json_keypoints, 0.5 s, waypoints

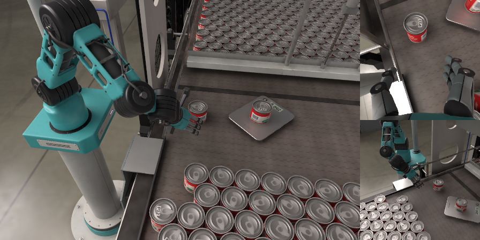R 486 -56 111, 16 56 -82, 95 -30 -1, 93, tips 0 -55 122, 19 53 123, 0 54 123, -19 53 123. Camera 569 -644 726, -11 69 -71, 99 15 -1
{"arm": {"points": [466.9, -122.3, 209.4, 432.3, -38.8, 112.2, 540.6, -72.5, 110.8], "thumb": [0.0, -54.5, 122.0], "index": [19.3, 53.0, 123.0], "middle": [0.0, 53.7, 122.8], "ring": [-19.3, 53.1, 123.1]}}

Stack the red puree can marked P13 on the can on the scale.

{"arm": {"points": [478.7, -104.0, 208.6, 442.8, -20.8, 111.4, 552.1, -53.6, 110.0], "thumb": [0.0, -54.6, 122.0], "index": [19.3, 52.5, 123.4], "middle": [0.0, 54.1, 123.2], "ring": [-19.3, 52.7, 123.2]}}
